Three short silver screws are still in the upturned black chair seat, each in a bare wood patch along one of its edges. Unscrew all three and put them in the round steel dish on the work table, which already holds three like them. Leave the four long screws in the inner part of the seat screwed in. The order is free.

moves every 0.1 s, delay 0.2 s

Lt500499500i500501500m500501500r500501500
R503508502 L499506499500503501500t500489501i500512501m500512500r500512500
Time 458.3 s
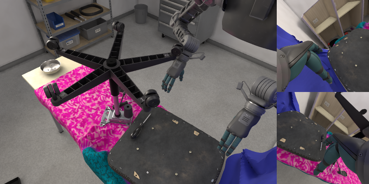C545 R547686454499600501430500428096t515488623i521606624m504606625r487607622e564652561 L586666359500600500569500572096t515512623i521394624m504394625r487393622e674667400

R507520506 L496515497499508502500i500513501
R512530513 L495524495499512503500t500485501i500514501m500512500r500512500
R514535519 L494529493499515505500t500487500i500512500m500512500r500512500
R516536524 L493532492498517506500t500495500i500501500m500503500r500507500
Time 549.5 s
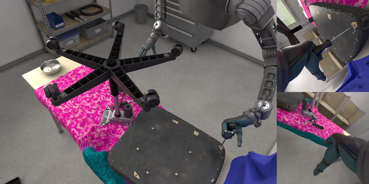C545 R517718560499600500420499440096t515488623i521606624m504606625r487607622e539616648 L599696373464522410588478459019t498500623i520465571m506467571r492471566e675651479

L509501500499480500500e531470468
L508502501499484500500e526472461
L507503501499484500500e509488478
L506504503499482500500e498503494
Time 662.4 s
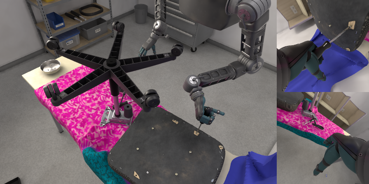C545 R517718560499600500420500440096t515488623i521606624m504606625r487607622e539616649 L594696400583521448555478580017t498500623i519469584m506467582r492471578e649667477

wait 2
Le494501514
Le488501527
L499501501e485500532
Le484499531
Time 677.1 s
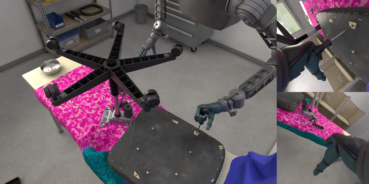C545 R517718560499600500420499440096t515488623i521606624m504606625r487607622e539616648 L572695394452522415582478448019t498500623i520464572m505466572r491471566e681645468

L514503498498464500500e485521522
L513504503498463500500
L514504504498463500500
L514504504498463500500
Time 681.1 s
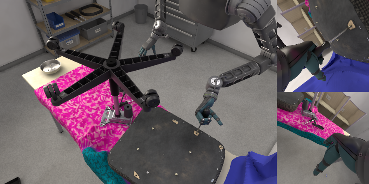C545 R517718561499600500420500440096t515488623i521606624m504606625r487607622e539616649 L583696393518520404596477513017t498500623i519469586m505467582r491470578e676650472

L490501503501523500500e504495502
L492500503500514500500e490518538
L495500503500511500500e480528555
L497501504501511500500
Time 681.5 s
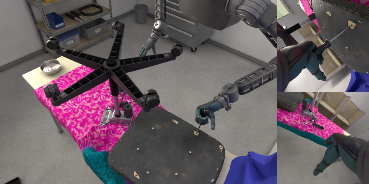C545 R517718560499600500420500440096t515488623i521606624m504606625r487607622e539616648 L574695393468520407591478464017t498500623i519469586m505467582r491470578e684640462

L497500502500511500500
L496499500500511500500
L495500501500511500500
L493500504500518500500
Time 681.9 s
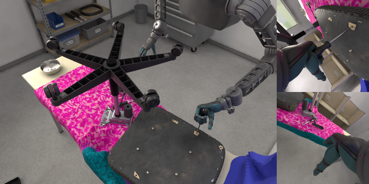C545 R517718560499600500420499440096t515488623i521606624m504606625r487607622e539616649 L572696394454520414584477450017t498500623i519469586m505467582r491470578e678649477

L489499509500531500500
L488498512499540500500
L490498513499543500500
L492499516500544500500
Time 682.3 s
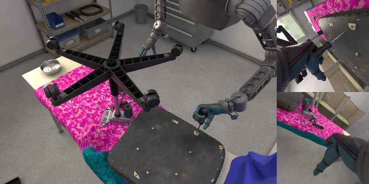C545 R517718561499600500420500440096t515488623i521606624m504606625r487607622e539616649 L569696397436521426571477433017t498500623i519469586m505467582r491470578e677649470

L494499517500544500500
L498499518500544500500
L501500518500544499500
L503500513500535499500
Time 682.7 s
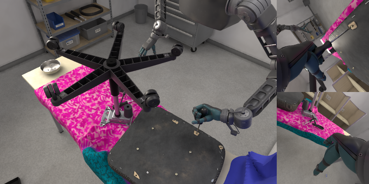C545 R517718560499600500420499440096t515488623i521606624m504606625r487607622e539616649 L563696407403520486510477403017t498500623i519469586m505467582r491470578e672648445

L502500506500518499500
hold
hold
hold
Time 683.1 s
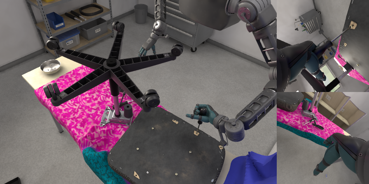C545 R517718560499600500420499440096t515488623i521606624m504606625r487607622e539616649 L564695414407520532464477409017t498500623i519469586m505467582r491470578e662646429

Li500500496m500500495r500500495
Lm500502492r500502492
Li500500496r500502492
Li500500496m500500494r500501494
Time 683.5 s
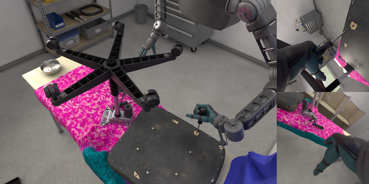C545 R517718560499600500420499440096t515488623i521606624m504606625r487607622e539616649 L564695414408521532464478410017t498500623i519469585m505467581r491470577e662646429

Lm500499496r500499495
Li500499497m500498497r501499495
Li500499497m500498497r501499495
Li500499497m501498497r501499495
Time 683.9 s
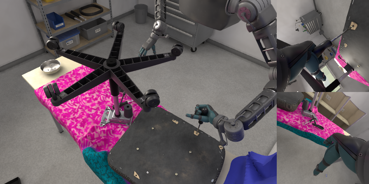C545 R517718560499600500420500440096t515488623i521606624m504606625r487607622e539616648 L564696414408521532464478410017t498500623i519469579m505468573r491471568e662646429

Li500499497m501498496
Li500499497
Li500498497m500499496
Li500498497
L500500499500498500500
L498501494500485500500e513503517
L497501489500472501500i500499497e523505533
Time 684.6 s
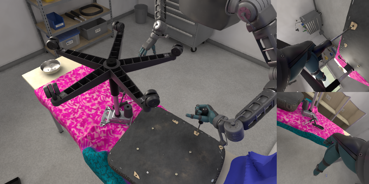C545 R517718560499600500420499440096t515488623i521606624m504606625r487607622e539616649 L564696414408521532464478410019t498500623i520466573m506467571r492471567e662646429

L500501487500465501500e527504542
L501501485500464500500i500499497e525504546
L503502485500463500500
L504502485500463501500
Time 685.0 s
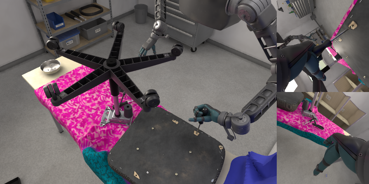C545 R517718560499600500420500440096t515488623i521606624m504606625r487607622e539616648 L563695409402521500495477403019t498500623i520465572m506466571r492471567e670647440

L507502486500463501500
L509502487500463501500
L511503489500463501500
L511503491500465501500
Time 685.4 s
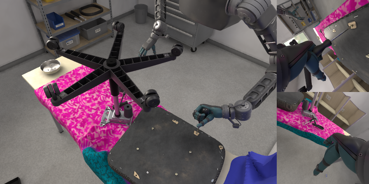C545 R517718560499600500420500440096t515488623i521606624m504606625r487607622e539616648 L566695399419521445551477417019t498500623i519465572m506466571r492471567e677648459

L509503494499473501500
L507503497499481501500e498501520
L506503498499484500500e500499510
L505502499498486501500e505495496
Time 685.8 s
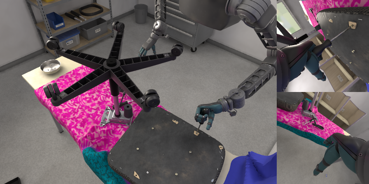C545 R517718560499600500420499440096t515488623i521606624m504606625r487607622e539616648 L571695394450521416581478446019t498500623i519465572m506466571r492471567e679647473

L504500498498486502500e512485469
L507502497498479500500e507488467
L511503497498470499500
L513504501499465499500
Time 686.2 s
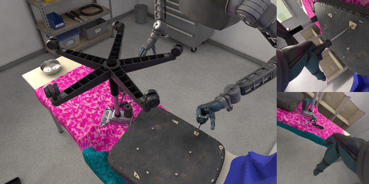C545 R517718560499600500420499440096t515488623i521606624m504606625r487607622e539616648 L575695393469521407591479464019t498500623i519465572m506466571r492471567e684641464

L515504503499464499500
L515504504498463500500
L514504506498463500500
L512504508499464499500e454532527
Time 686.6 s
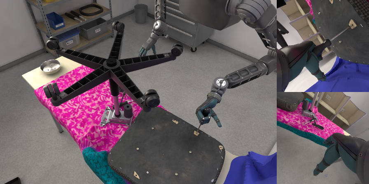C545 R517719560499600500420499440096t515488623i521606624m504606625r487607622e539616648 L583695392517522404597478512019t498500623i519465572m506466571r492471567e679648469

L512503510499464498500e458527502
L512503511499463498500e459524488
L510503512499464498500e458521483
L506503510498474498500e469514485
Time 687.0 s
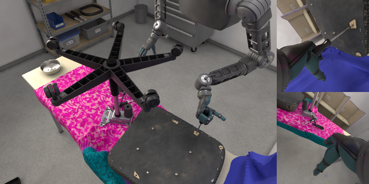C545 R517718560499600500420499440096t515488623i521606624m504606625r487607622e539616648 L590695395558522422581478554019t498500623i519465572m506467571r492471567e661661481

L502502505498488498500e485507492
hold
L500503501
L499503501
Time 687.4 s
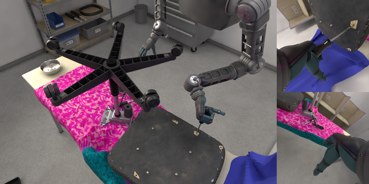C545 R517719560499600500420499440096t515488623i521606624m504606625r487607622e539616648 L594695400583522448556478580019t498500623i519465572m506467571r492471567e650666476

L498502499500505498500
L497502497500511498500
L497501497499511498500
L498500499
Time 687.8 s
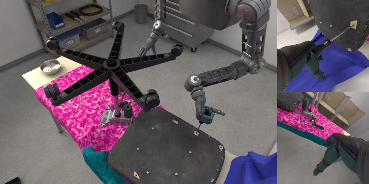C545 R517718560499600500420499440096t515488623i521606624m504606625r487607622e539616648 L593695399580522445559478577019t498500623i519465572m506467571r492471567e651666475

L499499500499502499500
L500499500
L500498499
L499497499
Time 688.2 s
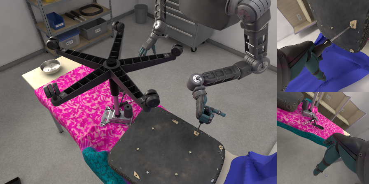C545 R517718560499600500420499440096t515488623i521606624m504606625r487607622e539616649 L593695399576521439565478573019t498500623i519465572m506467571r492471567e655665474

L499495500
L500494500
L500495500
hold
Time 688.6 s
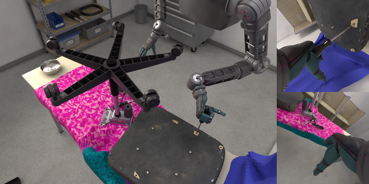C545 R517718560499600500420500440096t515488623i521606624m504606625r487607622e539616649 L593693398576521439565478573019t498500623i520465572m506467571r492471567e655665474

hold
L494497500500509500500
L487495500500520500500
L482496500500528500500
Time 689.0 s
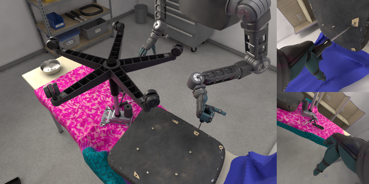C545 R517718560499600500420500440096t515488623i521606624m504606625r487607622e539616648 L592692398575521438566478572019t498500623i520465572m506467571r492471567e655664474

L478498500500532500500
L475499502500534500500e533472463
L474500504500535500500
L472500506500536500500
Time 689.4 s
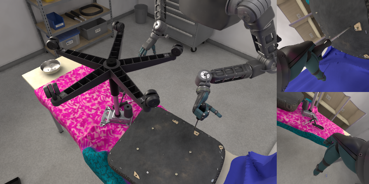C545 R517718560499600500420500440096t515488623i521606624m504606625r487607622e539616648 L582690397543520412589478539019t498500623i520465572m506467571r492471567e667657466

L472500507500536500500
L472500508501535500500
L473500510501535500500
L473499513500535500500
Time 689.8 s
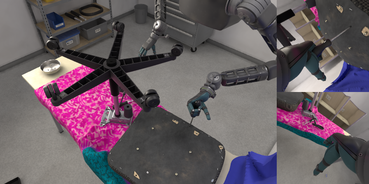C545 R517718560499600500420500440096t515488623i521606624m504606625r487607622e539616649 L568691400494520402597477489019t498500623i520465572m506467571r492471567e678644449

L474499514500534500500e499479471
L481500510501526500500e498488483
L488500506501517500500e499497496
L491499507500513500500e500504505
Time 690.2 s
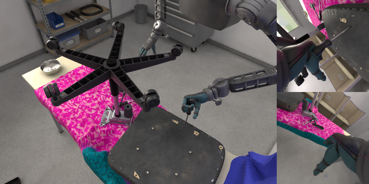C545 R517718560499600500420499440096t515488623i521606624m504606625r487607622e539616649 L555691406448520417580477444019t498500623i520465572m506467571r492471567e679633434

L492499507500512501500e500506506
L491500506500511500500e495496488
L491500505500511499500e485477459
L491499505500513500500e477464444
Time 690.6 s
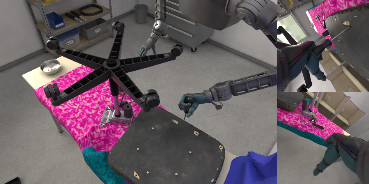C545 R517718560499600500420499440096t515488623i521606624m504606625r487607622e539616648 L551691410433520429568478430019t498500623i520465572m506467571r492471567e679634435

L491499506500516500500
L491499509500517500500
L491499509500517500500
L492502508501515499500
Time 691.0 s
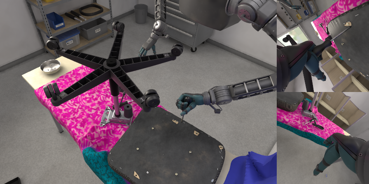C545 R517718560499600500420499440096t515488623i521606624m504606625r487607622e539616649 L547691413421520442554477419019t498500623i520465572m506467571r492471567e671622416

L493502507501513499500
L495502509500512500500
L494503509500512500500
L493504509500512499500
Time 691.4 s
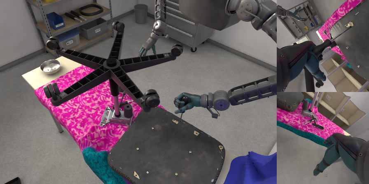C545 R517718560499600500420499440096t515488623i521606624m504606625r487607622e539616649 L543691418410520461535477409019t498500623i520465572m506467571r492471567e662616406

L492503509500512499500e482496489
L494503508501511500500e478492487
L495503506500510500500e477491487
L496505506500510500500e477492488
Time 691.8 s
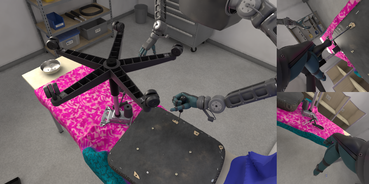C545 R517718560499600500420499440096t515488623i521606624m504606625r487607622e539616649 L539693423404520479516477404019t498500623i520465572m506467571r492471567e656615403

L496505504500508499500e479493490
L497502502500504499500
hold
hold
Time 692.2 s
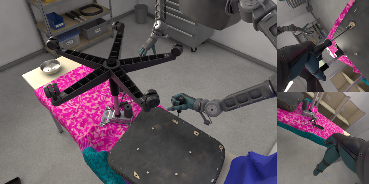C545 R517718560499600500420499440096t515488623i521606624m504606625r487607622e539616649 L538695425402520491504477403019t498500623i520465572m506467571r492471567e647612398

hold
L500502500500494500500
L501504500500488500500e506504503
L501504501500491499500
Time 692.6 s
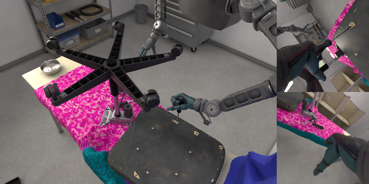C545 R517718560499600500420499440096t515488623i521606624m504606625r487607622e539616648 L537695426403520491505477403019t498500623i520465572m506467571r492471567e646611397

hold
hold
hold
hold
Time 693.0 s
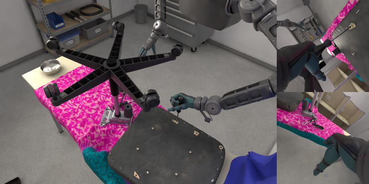C545 R517718560499600500420499440096t515488623i521606624m504606625r487607622e539616649 L538696425404521481514477404019t498500623i520465572m506467571r492471567e648613398

hold
L500501500
hold
L500501500
L500502500
hold
L500501500
hold
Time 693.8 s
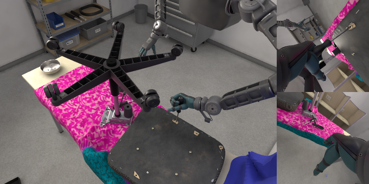C545 R517718560499600500420499440096t515488623i521606624m504606625r487607622e539616649 L538696425404521481514477404019t498500623i520465572m506467571r492471567e648613398

hold
L500501501
L501501501500499501500
L500501503500504501500
L499500505500512501500
hold
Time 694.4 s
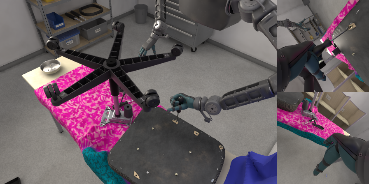C545 R517718560499600500420499440096t515488623i521606624m504606625r487607622e539616649 L537696425404521480515477404019t498500623i520465572m506467571r492471567e648613398

L500502497500495500500
L502502494500484500500
L504501494499481500500
L504501497
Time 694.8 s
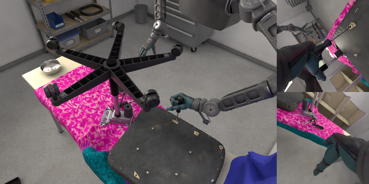C545 R517718560499600500420499440096t515488623i521606624m504606625r487607622e539616649 L537696426403521486509478403019t498500623i519465572m506467570r492471567e646612398

L502501502500504501500
L498500507500515501500
L496501509500519500500
hold
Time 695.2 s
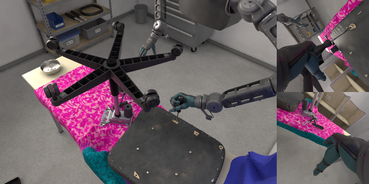C545 R517718560499600500420500440096t515488623i521606624m504606625r487607622e539616649 L538696425406521474521477405019t498500623i519465572m506467570r492471566e650614399

L499501498500496500500
L501501493500485500500
L504501491500481501500
hold
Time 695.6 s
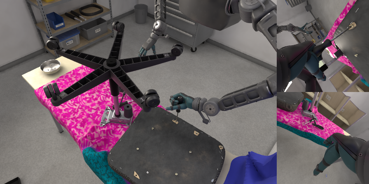C545 R517718560499600500420499440096t515488623i521606624m504606625r487607622e539616649 L537696427403521486509477403019t498500623i519465572m506467570r492471566e646613398

L501501500500504500500
L498500504500515500500
L499500507500519501500
L501500506500511501500
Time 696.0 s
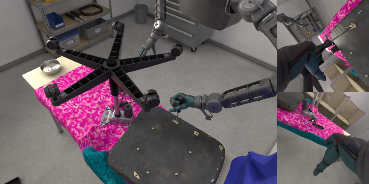C545 R517718560499600500420500440096t515488623i521606624m504606625r487607622e539616649 L538696425406521474521477405019t498500623i519465572m506467570r492471566e649614399

L500501499500496500500
L501501496500489500500
hold
L501501499499497500500
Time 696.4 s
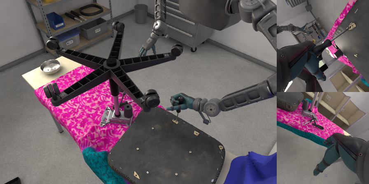C545 R517718560499600500420499440096t515488623i521606624m504606625r487607622e539616649 L537696426403521487509478403019t498500623i519465572m506467570r492471566e646613398

hold
hold
L500501500500500500500
hold
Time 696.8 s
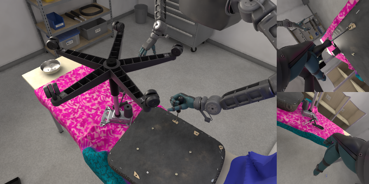C545 R517718560499600500420499440096t515488623i521606624m504606625r487607622e539616649 L538696426404521480515477404019t498500623i519465572m506467571r492471567e648613399

hold
L499501501500502500500
L500500502500505501500
L500500503500508501500
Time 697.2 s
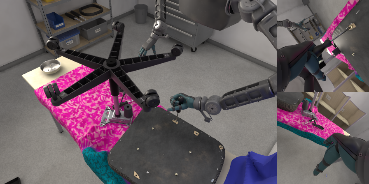C545 R517718560499600500420499440096t515488623i521606624m504606625r487607622e539616649 L538696426404521480515477404019t498500623i519465572m506467571r492471567e648613398

L500501503500509500500
L499501503500509500500
L499501505500509500500
L499501506500510500500
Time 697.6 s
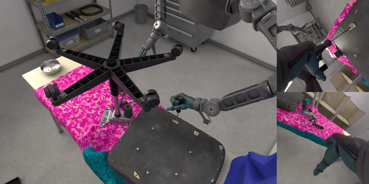C545 R517718560499600500420499440096t515488623i521606624m504606625r487607622e539616649 L537696427403521491505477403019t498500623i519465572m506467571r492471566e645612397

L498500505500510500500
L498500502500509500500
L500500502500507501500
L502501500
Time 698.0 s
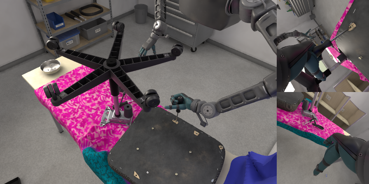C545 R517718560499600500420499440096t515488623i521606624m504606625r487607622e539616649 L537697430402521504491477403019t498500623i519465572m506467571r492471566e639610395

L501502500500499500500
L501501498500494500500
L499501497500491500500
L501501497500492501500
